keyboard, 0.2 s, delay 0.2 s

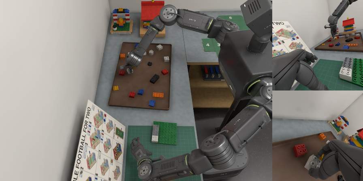R -88 1045 975, 0 100 0, -30 0 95, 16, tips 13 18 104, 14 57 105, 5 37 61, -8 34 55, -18 33 49. L -8 1027 442, 20 81 55, 66 30 -69, 81, tips 13 10 103, 18 -89 104, 3 -90 105, -11 -90 102, -24 -88 86. Base. Camera 1093, -4 79 61, 100 5 0

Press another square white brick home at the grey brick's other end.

R> d17 r5 s43 q8 x16 index 0 -2 0 middle 0 0 -1 ring 0 0 -1 little 1 0 -2
